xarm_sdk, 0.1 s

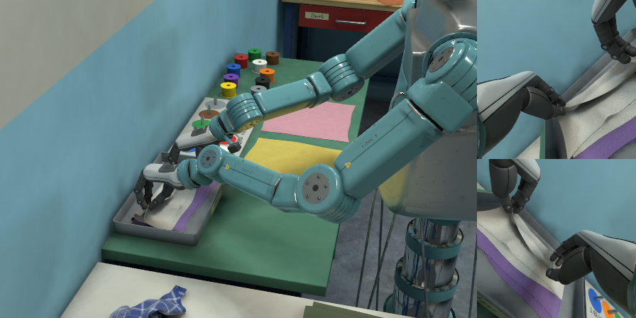R 597 -46 48, 18 0 -98, 98 2 18, 17, tips 15 31 124, 21 63 126, 4 62 125. L 643 103 55, 37 -5 -93, -92 14 -38, 0, tips 13 -38 125, 22 -50 126, 4 -50 126. Base. Camera 229 1361 917, 15 -86 -49, -98 -18 2
right.set_servo_cartesian([596.7, -46.5, 48.3, 169.5, 0.1, 91.3])
right.set_gripper_position(148)
right.move_thumb(14.6, 30.9, 124.0)
right.move_index(21.5, 63.1, 125.5)
right.move_middle(3.6, 62.3, 125.1)
left.set_servo_cartesian([643.0, 103.4, 55.1, -158.0, 0.2, -98.7])
left.set_gripper_position(0)
left.move_thumb(13.5, -38.0, 125.2)
left.move_index(21.9, -50.4, 125.7)
left.move_middle(3.7, -49.5, 126.0)
base.move(0.0, 0.0, 0.0)

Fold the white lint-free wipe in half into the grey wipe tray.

right.set_servo_cartesian([594.4, -46.9, 35.3, 169.9, 0.2, 91.3])
right.set_gripper_position(154)
right.move_thumb(14.4, 30.5, 124.0)
right.move_index(21.8, 63.6, 125.5)
right.move_middle(3.7, 62.7, 125.1)
left.set_servo_cartesian([643.1, 103.3, 55.4, -157.9, 0.2, -98.8])
left.move_thumb(16.8, -57.5, 117.3)
left.move_index(19.7, -37.1, 119.9)
left.move_middle(4.5, -42.6, 122.4)
base.move(0.0, -0.2, 0.0)
